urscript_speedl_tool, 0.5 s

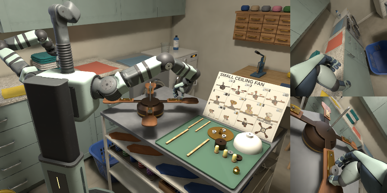R 209 594 1277, 1 100 0, -70 0 71, 36, tips 12 15 105, 18 63 105, 4 64 105, -11 64 102. L -592 429 1465, 0 100 0, -12 0 -99, 48, tips 13 -9 104, 17 -70 106, 4 -70 105, -10 -71 103. Base. Camera 712, -1 42 91, 100 1 0

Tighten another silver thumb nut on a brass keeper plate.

speedl(in_tool([0.000, -0.002, -0.001, -0.01, -0.01, -1.58]), a=5) # right
rq_move(157) # right
set_thumb([0.001, 0.000, -0.001]) # right
set_index([0.000, 0.000, 0.000]) # right
set_middle([0.000, -0.001, 0.000]) # right
set_ring([0.000, 0.000, 0.000]) # right
speedl(in_tool([0.000, -0.001, 0.000, 0.00, 0.00, 0.00]), a=5) # left
rq_move(103) # left
set_thumb([0.000, 0.000, 0.000]) # left
set_index([0.000, 0.000, 0.000]) # left
set_middle([0.000, 0.000, 0.000]) # left
set_ring([0.000, 0.000, 0.000]) # left
set_base([0.000, 0.000, 0.000])
